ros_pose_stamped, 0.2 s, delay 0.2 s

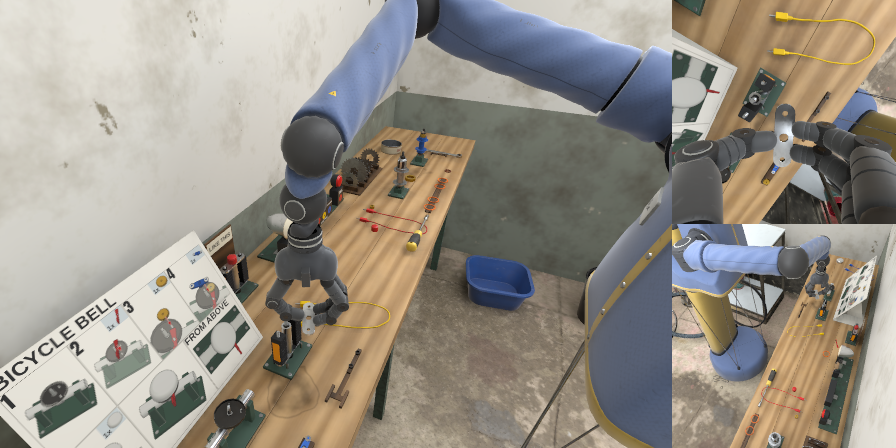R 633 141 162, -2 0 -100, -86 -51 2, 15, tips 0 -20 159, 15 18 160, -15 18 160. Base. Camera 333 610 736, 39 -75 -54, -88 -47 2
pose: {position: {x: 0.6330, y: 0.1405, z: 0.1616}, orientation: {x: 0.870, y: -0.494, z: -0.008, w: 0.005}}
gripper: {position: 0.0154}
thumb: {thumb_x: 0.0000, thumb_y: -0.0198, thumb_z: 0.1588}
index: {index_x: 0.0152, index_y: 0.0180, index_z: 0.1604}
middle: {middle_x: -0.0152, middle_y: 0.0180, middle_z: 0.1603}
base: {forward: 0.0000, left: 0.0000, turn_left: 0.000}

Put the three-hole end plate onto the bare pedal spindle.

pose: {position: {x: 0.6617, y: 0.1312, z: 0.1691}, orientation: {x: 0.760, y: -0.650, z: -0.008, w: 0.006}}
gripper: {position: 0.0003}
thumb: {thumb_x: 0.0000, thumb_y: -0.0078, thumb_z: 0.1518}
index: {index_x: 0.0152, index_y: 0.0080, index_z: 0.1554}
middle: {middle_x: -0.0152, middle_y: 0.0081, middle_z: 0.1553}
base: {forward: 0.0001, left: 0.0000, turn_left: 0.000}
